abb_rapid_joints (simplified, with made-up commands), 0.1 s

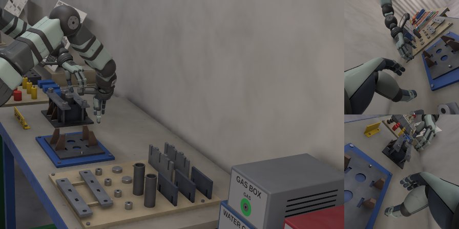R joints 130 -8 5 93 -33 -12 -42, 527 -5 974, -1 2 -100, 41 91 2, 67, tips 12 2 105, 18 81 105, 3 82 105, -11 83 102. L joints 123 41 19 83 -28 -46 -80, 545 195 1020, 7 -34 -94, -19 92 -35, 50, tips 13 -8 104, 20 -70 105, 5 -71 106, -8 -34 55. Torso joints 762. Base. Camera -395 -1638 1645, 58 75 -33, 80 -59 7
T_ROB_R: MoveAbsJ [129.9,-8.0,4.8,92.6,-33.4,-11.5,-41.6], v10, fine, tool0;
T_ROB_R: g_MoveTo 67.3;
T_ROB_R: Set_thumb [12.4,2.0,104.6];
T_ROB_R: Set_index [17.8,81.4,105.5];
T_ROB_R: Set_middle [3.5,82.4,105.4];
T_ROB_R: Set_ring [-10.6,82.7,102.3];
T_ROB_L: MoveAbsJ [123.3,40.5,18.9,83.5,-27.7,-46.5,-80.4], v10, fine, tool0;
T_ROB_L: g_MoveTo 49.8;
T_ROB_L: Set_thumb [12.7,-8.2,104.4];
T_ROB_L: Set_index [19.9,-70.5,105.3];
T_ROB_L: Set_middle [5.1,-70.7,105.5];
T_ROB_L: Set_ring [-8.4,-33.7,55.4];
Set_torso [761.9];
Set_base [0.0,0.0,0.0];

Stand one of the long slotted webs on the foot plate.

T_ROB_R: MoveAbsJ [131.8,-3.8,1.4,95.4,-29.7,-8.1,-36.6], v400, fine, tool0;
T_ROB_R: g_MoveTo 49.2;
T_ROB_R: Set_thumb [12.4,12.4,104.6];
T_ROB_R: Set_index [17.8,70.9,105.5];
T_ROB_R: Set_middle [3.5,71.4,105.4];
T_ROB_R: Set_ring [-10.6,71.7,102.3];
T_ROB_L: MoveAbsJ [123.3,40.6,18.9,83.4,-27.7,-46.5,-80.4], v10, fine, tool0;
T_ROB_L: Set_thumb [12.8,-8.0,104.4];
T_ROB_L: Set_index [19.9,-70.8,105.3];
T_ROB_L: Set_middle [5.1,-70.9,105.5];
T_ROB_L: Set_ring [-8.4,-33.5,54.7];
Set_base [-0.1,0.0,0.0];
